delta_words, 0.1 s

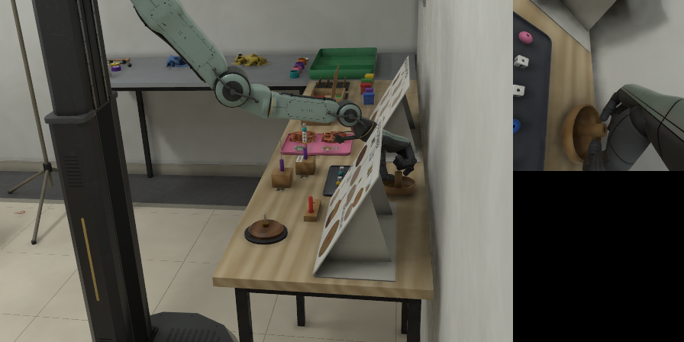R 381 776 1732, 27 87 -42, 84 0 54, 24, tips 22 26 129, 23 86 130, 8 52 89, -13 48 80. Camera 1621, -3 39 92, 100 6 0

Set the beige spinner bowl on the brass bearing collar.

R right 0 close 3t500504500i500497500m500500500r500500500
